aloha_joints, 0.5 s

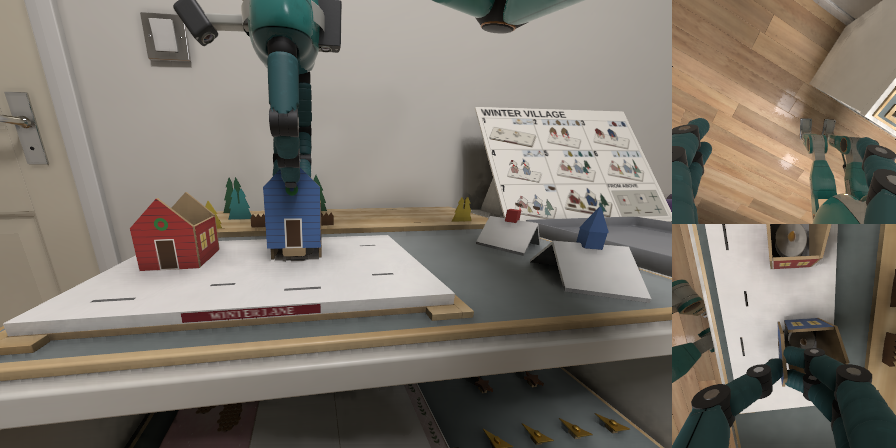R joints 125 73 -72 132 106 -91 116, 382 -146 123, 7 -2 -100, 88 -47 7, 0, tips 0 -7 145, 12 7 146, -12 6 146. L joints 130 96 -72 115 -64 104 -38, 423 303 211, 0 0 -100, 0 -100 0, 126, tips 0 75 145, 12 -74 147, -12 -74 147. Torso joints 355. Base. Head -34 14. Camera 168 -53 126, 80 -55 -25, -57 -82 0
[2.264, 1.671, -1.263, 2.000, -1.122, 1.813, -0.670, 1.00, 0.000, 0.075, 0.145, 0.012, -0.074, 0.147, -0.012, -0.074, 0.147, 2.180, 1.277, -1.250, 2.312, 1.855, -1.588, 2.032, 0.00, 0.000, -0.007, 0.145, 0.012, 0.007, 0.146, -0.012, 0.006, 0.146, 0.355, 0.000, 0.000, 0.000, -0.601, 0.249]

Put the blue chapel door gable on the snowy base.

[2.264, 1.670, -1.263, 2.000, -1.122, 1.813, -0.670, 1.00, 0.000, 0.075, 0.145, 0.012, -0.074, 0.147, -0.012, -0.074, 0.147, 2.168, 1.281, -1.254, 2.313, 1.829, -1.593, 1.984, 0.00, 0.000, 0.020, 0.128, 0.012, -0.015, 0.134, -0.012, -0.017, 0.134, 0.355, 0.000, 0.000, 0.000, -0.601, 0.249]
